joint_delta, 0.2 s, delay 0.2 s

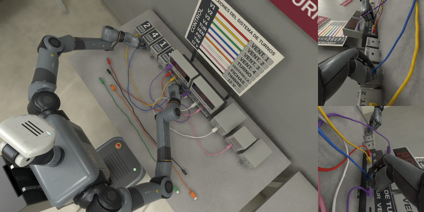R joints 35 26 -56 85 5 -24 -2, 661 40 864, 70 2 -71, 26 92 28, 0, tips 14 36 122, 25 58 124, 6 45 63, -14 43 56. L joints 51 74 -94 68 33 37 6, 666 420 864, 69 -1 -73, -28 92 -28, 0, tips 14 -36 123, 25 -59 124, 6 -45 63, -14 -43 56. Torso joints 662. Base. Camera 289 -247 1982, 18 24 -95, 80 -60 0

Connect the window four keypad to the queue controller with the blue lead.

R503490506484491496500500t505521492i498480491m500500500r500500500 L505490502492501486501500t505479492i498519491m500500500r500500500 B500500500
